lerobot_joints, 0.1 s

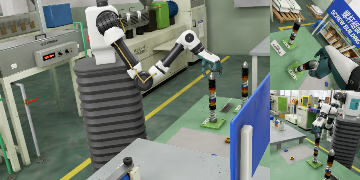R joints 21 9 113 -4 -98 19, 492 -306 264, 0 0 -100, 93 -35 1, 32, tips 15 14 124, 15 80 125, 6 43 75, -10 40 66, -22 39 59. Torso joints 410. Base. Camera 38 -1714 728, 4 94 -33, 99 -8 -11
{"j1.pos": 20.5, "j2.pos": 9.3, "j3.pos": 113.3, "j4.pos": -3.6, "j5.pos": -98.2, "j6.pos": 18.7, "grip.pos": 34, "thumb_x.pos": 14.6, "thumb_y.pos": 13.9, "thumb_z.pos": 124.3, "index_x.pos": 15.5, "index_y.pos": 79.6, "index_z.pos": 125.0, "middle_x.pos": 6.3, "middle_y.pos": 43.1, "middle_z.pos": 74.6, "ring_x.pos": -10.1, "ring_y.pos": 40.4, "ring_z.pos": 65.7, "little_x.pos": -21.6, "little_y.pos": 39.1, "little_z.pos": 59.3, "t1.pos": 409.9, "forward.pos": 0.0, "left.pos": 0.0, "turn_left.pos": 0.0}

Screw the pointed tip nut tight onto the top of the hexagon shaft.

{"j1.pos": 19.3, "j2.pos": 14.1, "j3.pos": 115.1, "j4.pos": 6.8, "j5.pos": -97.2, "j6.pos": 14.0, "grip.pos": 34, "thumb_x.pos": 14.8, "thumb_y.pos": 14.0, "thumb_z.pos": 124.4, "index_x.pos": 15.5, "index_y.pos": 79.7, "index_z.pos": 125.0, "middle_x.pos": 6.3, "middle_y.pos": 43.1, "middle_z.pos": 74.7, "ring_x.pos": -10.2, "ring_y.pos": 40.3, "ring_z.pos": 65.7, "little_x.pos": -20.8, "little_y.pos": 39.5, "little_z.pos": 58.8, "t1.pos": 409.9, "forward.pos": -0.1, "left.pos": 0.1, "turn_left.pos": 0.0}
